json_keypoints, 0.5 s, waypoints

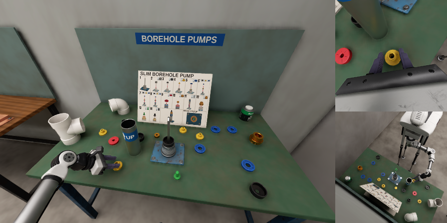R 611 311 46, 48 -52 -71, -74 -67 -1, 42. Base. Head 5 36. Camera 257 8 647, 80 7 -59, 9 -100 0
{"arm": {"points": [554.0, 373.2, 131.4, 634.4, 332.1, 46.5, 588.6, 290.2, 46.1]}, "base": [0.0, 0.0, 0.000], "head": [0.088, 0.630]}

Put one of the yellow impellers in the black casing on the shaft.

{"arm": {"points": [553.9, 372.9, 121.9, 623.6, 321.9, 36.9, 599.2, 299.6, 36.7]}, "base": [-0.6, 0.4, 0.000]}
